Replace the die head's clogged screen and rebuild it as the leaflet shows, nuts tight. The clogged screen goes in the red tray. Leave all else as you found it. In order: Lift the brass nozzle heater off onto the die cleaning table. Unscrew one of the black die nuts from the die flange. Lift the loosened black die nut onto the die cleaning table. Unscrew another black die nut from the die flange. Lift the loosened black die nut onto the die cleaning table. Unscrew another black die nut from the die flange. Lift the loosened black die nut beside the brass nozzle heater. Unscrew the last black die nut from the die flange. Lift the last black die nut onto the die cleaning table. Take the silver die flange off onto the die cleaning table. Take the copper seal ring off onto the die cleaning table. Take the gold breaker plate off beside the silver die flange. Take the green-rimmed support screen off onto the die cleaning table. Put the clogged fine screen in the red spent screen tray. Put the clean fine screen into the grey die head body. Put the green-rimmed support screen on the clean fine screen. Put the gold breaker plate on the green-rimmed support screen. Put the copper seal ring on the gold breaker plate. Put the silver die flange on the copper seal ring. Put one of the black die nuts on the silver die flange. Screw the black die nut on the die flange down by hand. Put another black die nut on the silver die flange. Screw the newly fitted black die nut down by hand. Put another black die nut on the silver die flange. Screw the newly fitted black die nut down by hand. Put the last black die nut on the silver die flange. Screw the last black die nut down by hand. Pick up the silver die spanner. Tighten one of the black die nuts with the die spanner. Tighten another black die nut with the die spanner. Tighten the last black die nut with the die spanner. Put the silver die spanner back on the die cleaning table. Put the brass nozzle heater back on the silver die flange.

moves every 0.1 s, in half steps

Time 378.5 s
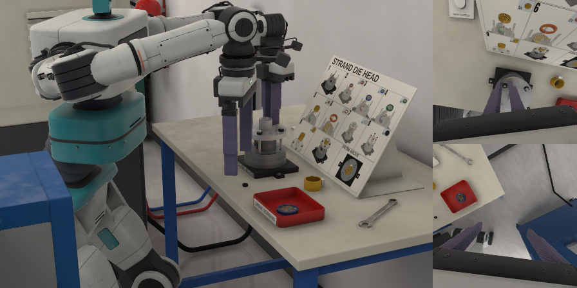C519 R511622582500600500477500403128e441573561 L536647726500600500573500432019e504586793

L500500500500436500500
L500500500500478500500
hold
hold
L500500500500502500481
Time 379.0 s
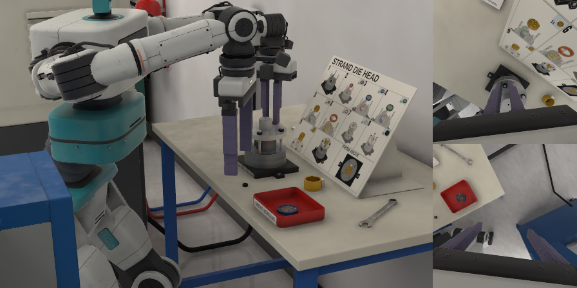C519 R511622582500600500477500403128e441573561 L536647726500600500590501456019e504586793

hold
hold
hold
L500500500500508500500
L500500500499548498500
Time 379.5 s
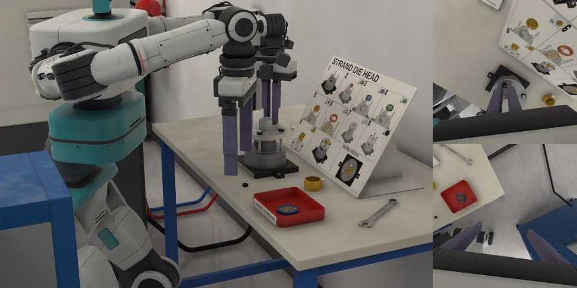C519 R511622582500600500477500403128e441573561 L536647726500600500588501453012e504586793

L500500500499590498500e499500503
L500500500500610500500
L500500500501614502500
L500500500501614502500e498498501
L500500500500614500500
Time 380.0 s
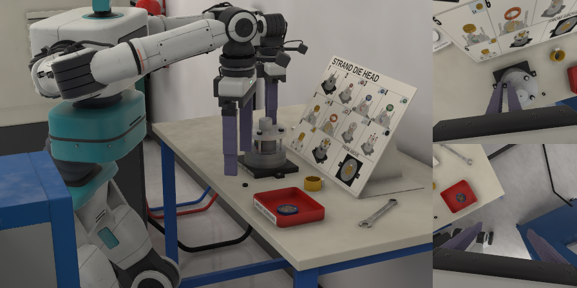C519 R511622582500600500477500403128e441572561 L536647726500600500509500400012e503586793

L500500500500614500500
L500500500500614500500
L500500500500614500500e500498500
L500500500500614500500
L500500500500612500500
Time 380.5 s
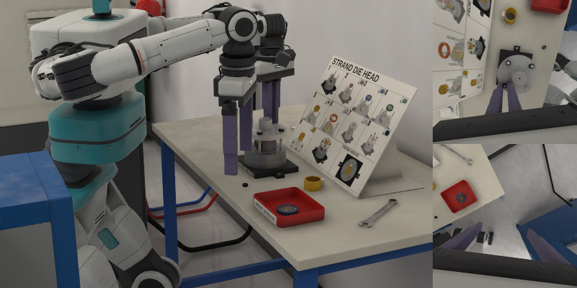C519 R511622582500600500477500403128e441573561 L536647726500600500416500446012e503587793

L500500500500612500500
L500500500500614500500e500500500
L500500500500614500500
L500500500500614500500
L500500500500614500500e498498501
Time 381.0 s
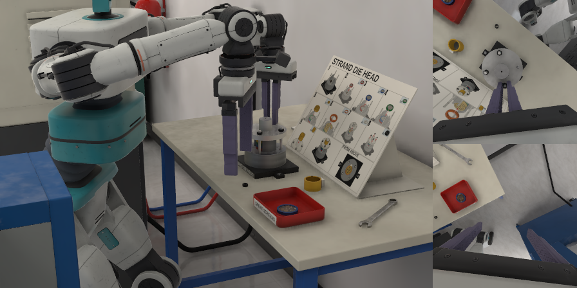C519 R511622582500600500477500403128e441572561 L536647726500600500413500549012e504588793

L500500500500614500500
L500500500500614500500
L500500500500614500500
L500500500500614500500e497496503
L500500500500614500500
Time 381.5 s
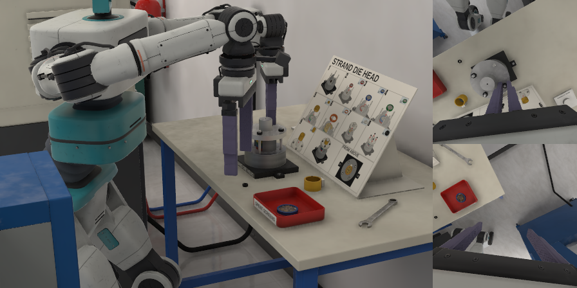C519 R511622582500600500477500403128e441573561 L536647726500600500504500600012e504588793

L500500500500614500500
L500500500498614501500
L500500500498606501500
L500500500500564500500
L500500500500522500500
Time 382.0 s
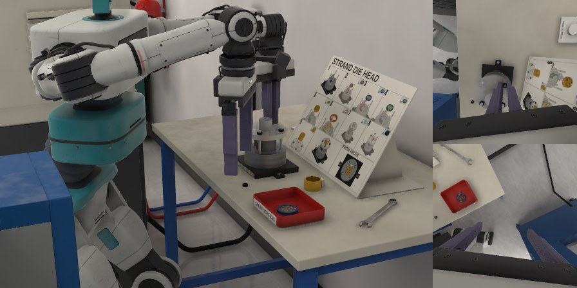C519 R511622582500600500477500403128e441573561 L536647726500600500582500557012e503589793

hold
hold
L500500500500500500510
L500500500500500500507
hold
hold
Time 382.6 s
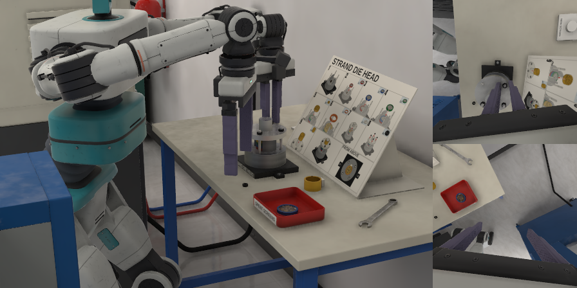C519 R511622582500600500477500403128e441573561 L536647726500600500584500555022e503589793

L500500500500492500500e502494499
L500500500500450500500e500494500
L500500500500408500500
L501502502500390500500
Re500502500 L500500500500386500500e500496500
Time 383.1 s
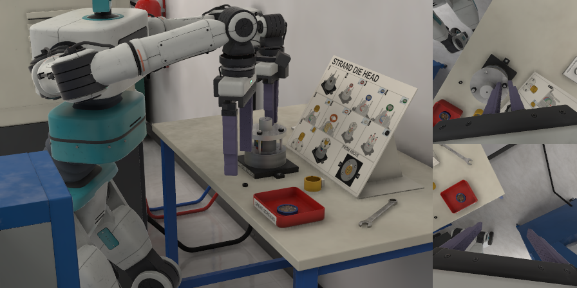C519 R511622582500600500477500403128e441572561 L536647726500600500529500596019e503589793

L500500500500386500500
L500500500500386500500
L500500500500386500500e499496498
L500500500500386500500
L500498500500386500500
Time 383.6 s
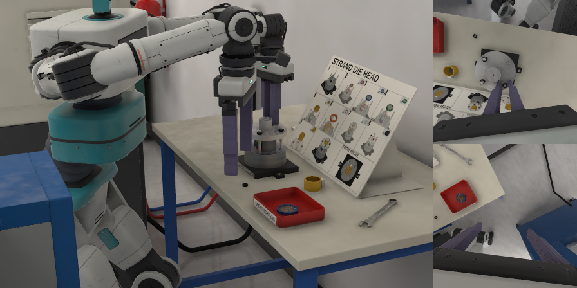C519 R511622582500600500477500403128e441572561 L536647726500600500428500570019e503588793

L500500500500388500500
L500500500500388500500e499496498
L500500500501386502500
L500500500500386500500
L500502500500386500500e498494501
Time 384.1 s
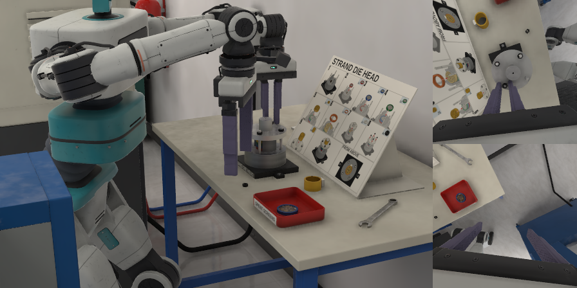C519 R511622582500600500477500403128e441572561 L536647726500600500405500469019e503588793

L500500500500386500500
L500498500500386500500
L500500500500386500500
L500500500500386500500
L500500500498386501500e500496500
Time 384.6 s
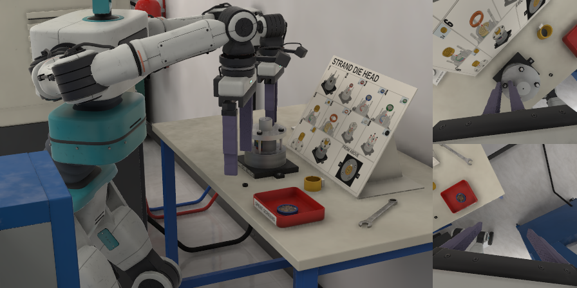C519 R511622582500600500477500403128e441573561 L536647726500600500484500401019e503587793

L500500500498386501500
L500502500500386500500
L500502500500388500500e499496498
L499500498500388500500
L500498500500394500500
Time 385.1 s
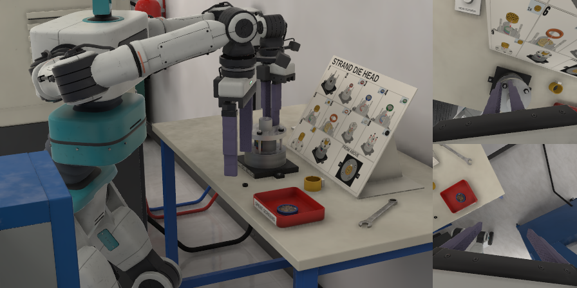C519 R511622582500600500477500403128e441573561 L536647726500600500579500439019e503586793

L500498500500434500500
L500500500500478500500
L500500500
hold
L500500500500500500481
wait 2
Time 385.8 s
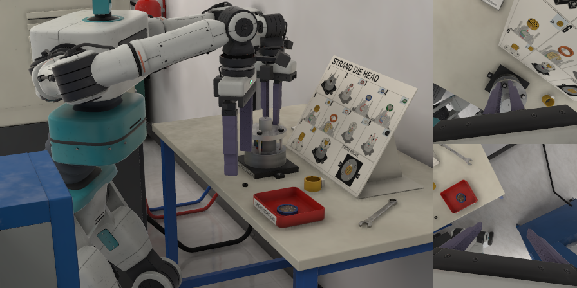C519 R511622582500600500477500403128e441573561 L536647726500600500590500456019e503586793

hold
hold
hold
L500500500500508500500
L500500500500548500500
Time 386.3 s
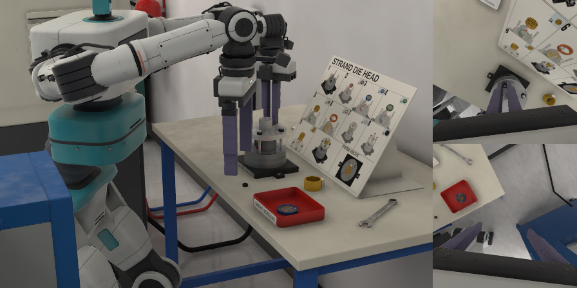C519 R511622582500600500477500403128e441573561 L536647726500600500586500449012e503587793

L500500500498592501500e499500503
L500500500498610501500
L500500500500612500500
L500500500502614499500e501498497
L500500500502614499500
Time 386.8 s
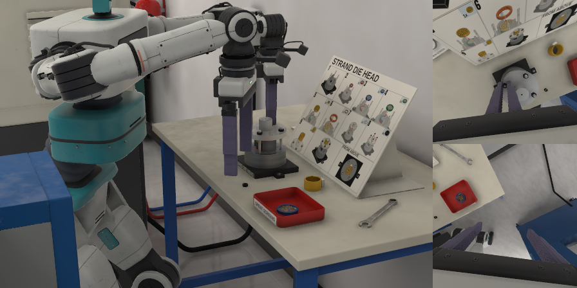C519 R511622582500600500477500403128e441573561 L536647726500600500498500400012e503587793

L500500500500614500500
L500500500500614500500
L500500500500614500500e500500500
L500500500500614500500
L500500500500614500500
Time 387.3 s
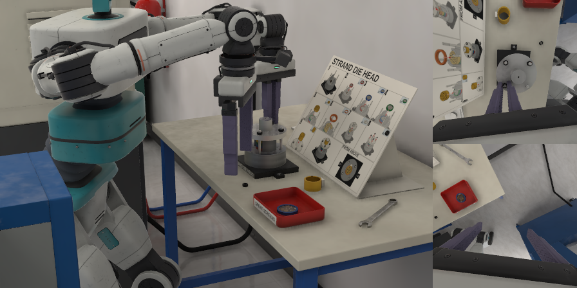C519 R511622582500600500477500403128e441572561 L536647726500600500410500455012e503587793

L500500500500614500500e498496501
L500500500500614500500
L500500500500614500500
L501500502499614498500
L500500500499614498500
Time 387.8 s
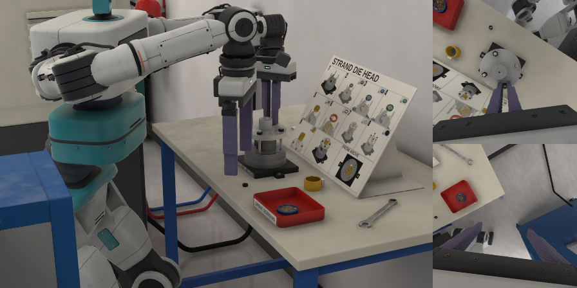C519 R511622582500600500477500403128e441573561 L536647726500600500419500559012e504588793

L500500500500612500500e500498500
L500500500500612500500
L500500500500614500500
L500500500500614500500
L500500500500614500500e501498502
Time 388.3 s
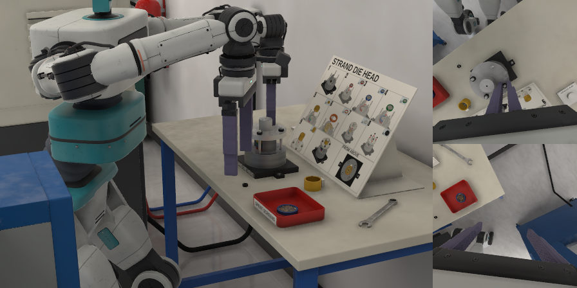C519 R511622582500600500477500403128e441572561 L536648726500600500515500599012e504589793

L500500500500614500500
L500500500500614500500
L500500500500606500500
L500500500500566500500e501496502
hold
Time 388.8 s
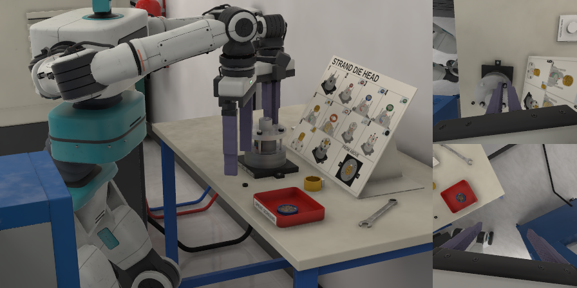C519 R511622582500600500477500403128e441572561 L536648726500600500583500555012e503588793

hold
L500500500500500500500
hold
L500500500500500500510
L500500500500500500507
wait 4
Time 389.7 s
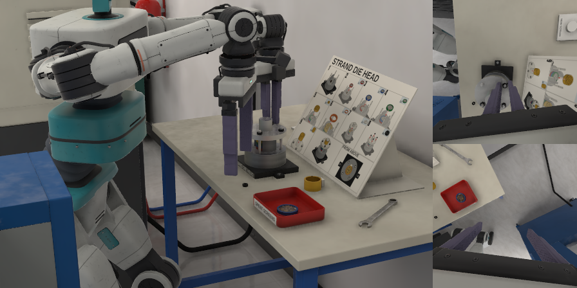C519 R511622582500600500477500403128e441572561 L536648726500600500583500555019e503588793

L500500500500492500500
L500500500500452500500
L500500500500408500500
L500500500500390500500
L500500500500386500500e501496502
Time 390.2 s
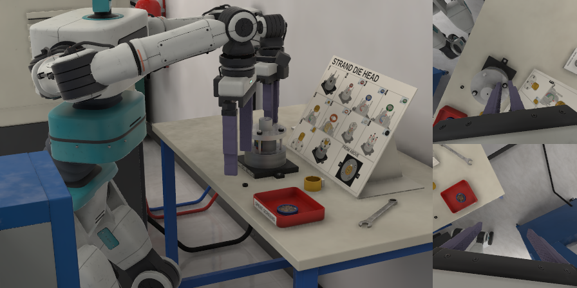C519 R511622582500600500477500403128e441572561 L536648726500600500540500592019e504589793

L500500500500386500500
L501500502500386500500
Re498500501 L501502502500386500500e500496500
L500500500500386500500
L499498498500386500500
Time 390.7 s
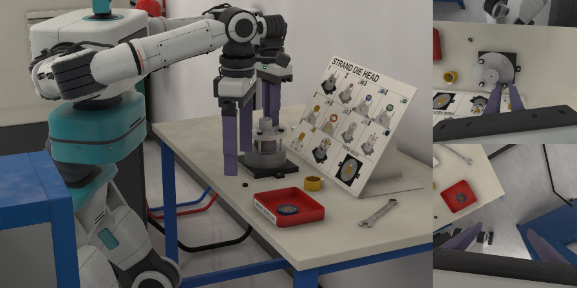C519 R511622582500600500477500403128e441572561 L536648726500600500437500577019e503588793

L500500500500388500500
L500502500500388500500e500498500
L500500500500386500500
L500500500500386500500
Re498500501 L500500500500386500500e500494500
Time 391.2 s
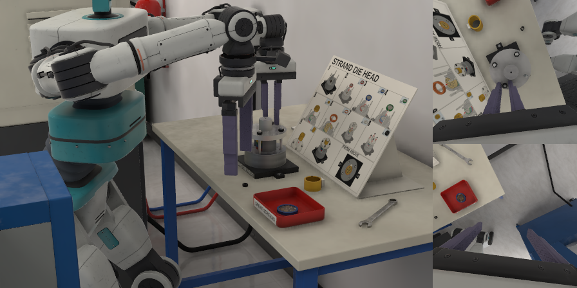C519 R511622582500600500477500403128e441572561 L536648726500600500402500480019e503588793

L500500500500386500500
L500498500500386500500
L500500500501386502500
L500500500498386501500e500498500
Re502506499 L500500500500386500500
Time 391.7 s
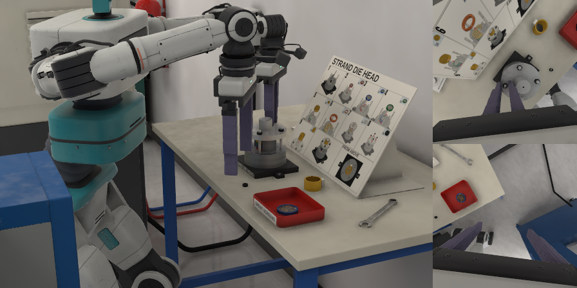C519 R511622582500600500477500403128e441571561 L536648726500600500473500404019e503587793

L498500501500386500500e500496500
L499502498500386500500
L500500500500386500500
L500502500498388501500e498498501
L500500500500396500500
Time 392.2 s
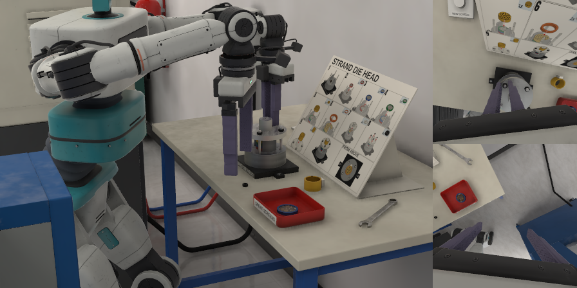C519 R511622582500600500477500403128e441572561 L536648726500600500573500431019e503587793

L500498500500434500500
hold
hold
L500500500500500500500
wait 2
L500500500500500500481
hold
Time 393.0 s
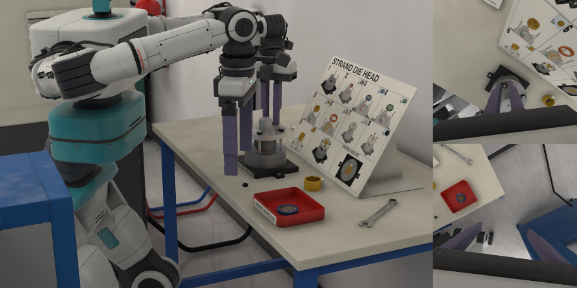C519 R511622582500600500477500403128e441572561 L536648726500600500590500456019e503587793

hold
hold
L500500500500508500500
L500500500500550500500
Re498500501 L500500500500592500500e500498500
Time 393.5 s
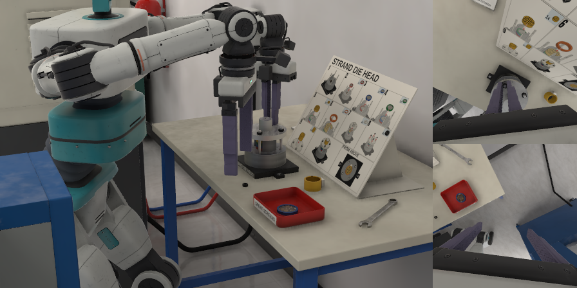C519 R511622582500600500477500403128e441572561 L536648726500600500581500441012e503587793

L500500500500610500500
L500500500500612500500
L500500500500614500500
L500500500500614500500e500500500
L500500500500614500500
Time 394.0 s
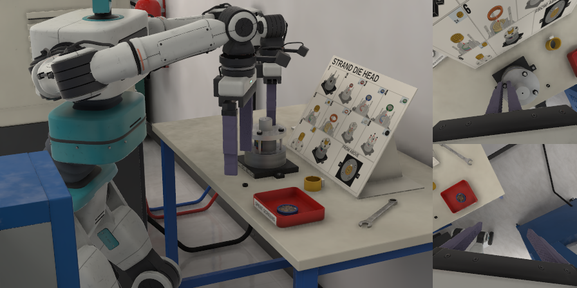C519 R511622582500600500477500403128e441572561 L536648726500600500487500401012e503587793

L500500500500614500500
L500500500500614500500e500498500
Re502506499 L500500500500612500500
L500500500500612500500
L500500500500614500500e500500500
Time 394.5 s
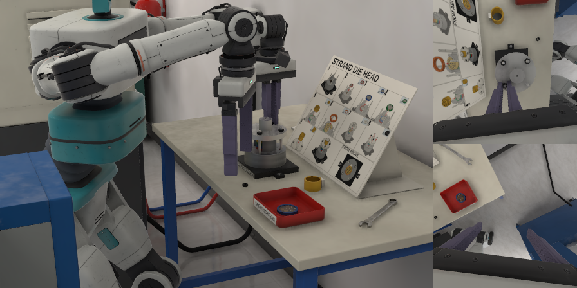C519 R511622582500600500477500403128e441573561 L536648726500600500406500465012e504588793

L501500502500614500500
L501500502500614500500
L501500502500614500500
Re498500501 L501500502500614500500e499496503
L501500502500614500500
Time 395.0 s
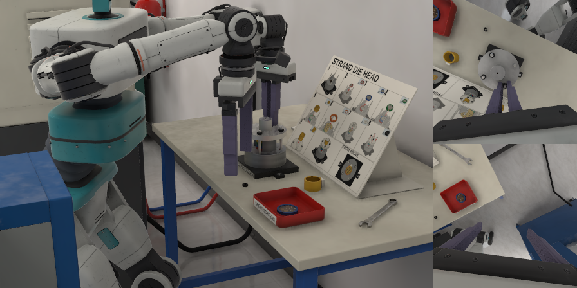C519 R511622582500600500477500403128e441572561 L536648726500600500426500567012e504588793

L501500502500612500500
L501500502500612500500
L500500500499614498500e498500501
L500500500499614498500
L500500500500614500500
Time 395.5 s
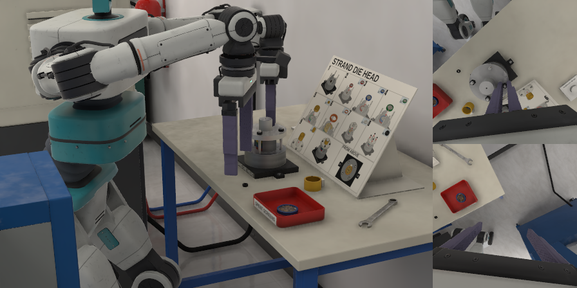C519 R511622582500600500477500403128e441572561 L536648726501600500525500597012e503588793

L500500500500614500500e502500499
L500500500500606500500
L500500500500566500500
hold
hold
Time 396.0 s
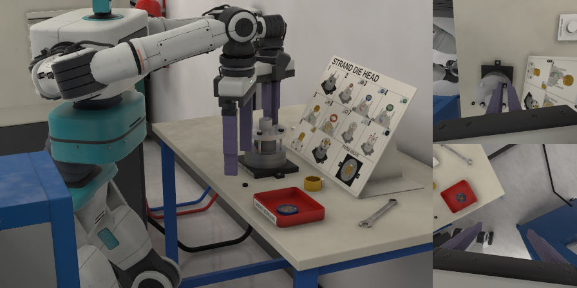C519 R511622582500600500477500403128e441572561 L536648726500600500583500556012e503589793

hold
L500500500500500500510
L500500500500500500507
hold
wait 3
L500500500500476500500
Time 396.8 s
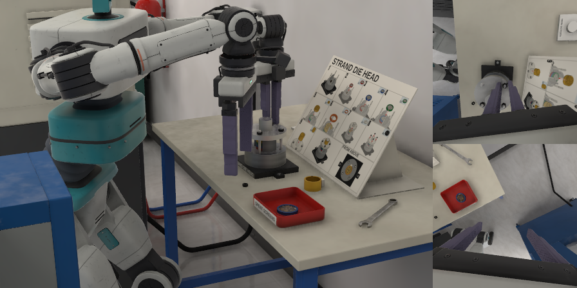C519 R511622582500600500477500403128e441572561 L536648726500600500583500556019e503589793

L500500500500430500500e502496499
L500500500500400500500
L500500500500392500500
L500500500500392500500e502498499
L500500500500392500500
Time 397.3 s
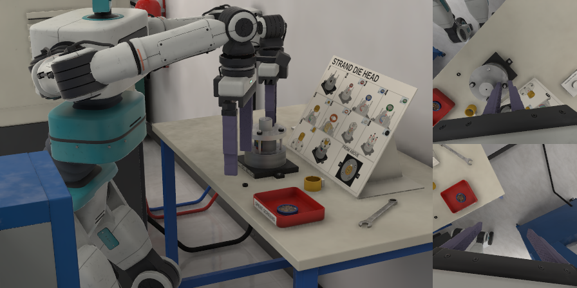C519 R511622582500600500477500403128e441572561 L536648726500600500511500599019e503588793

L500500500500390500500
Re498500501 L500500500500390500500e500496500
L500500500500392500500
L500500500500392500500
L500500500500390500500
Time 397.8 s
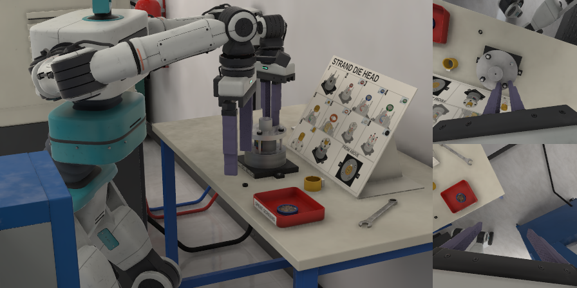C519 R511622582500600500477500403128e441572561 L536648726500600500420500560019e503588793

L500500500500390500500e500496500
Re502506499 L500500500500390500500
L500500500500390500500e500496500
L500500500500392500500
L500500500500392500500
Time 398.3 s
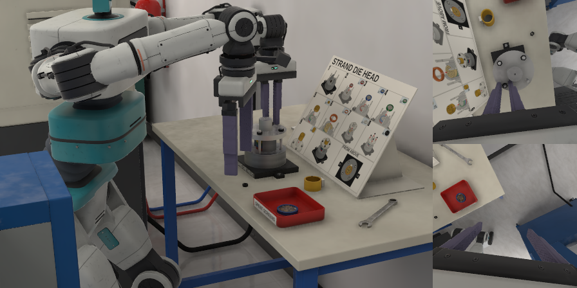C519 R511622582500600500477500403128e441572561 L536648726500600500408500460019e503587793

L500502500500390500500e498496501
L502500499500390500500
L499500498498392501500
L500500500498392501500
L500500500500416500500
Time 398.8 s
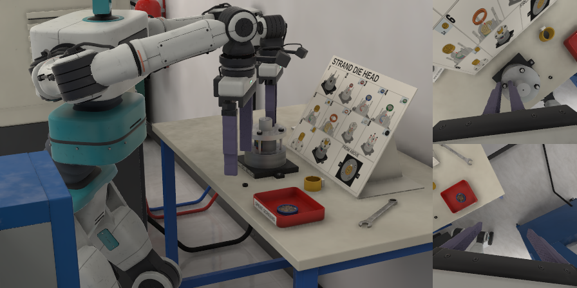C519 R511622582500600500477500403128e441573561 L536648726500600500489500401019e503588793

L500500500500460500500
hold
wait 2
L500500500500500500481
hold
hold
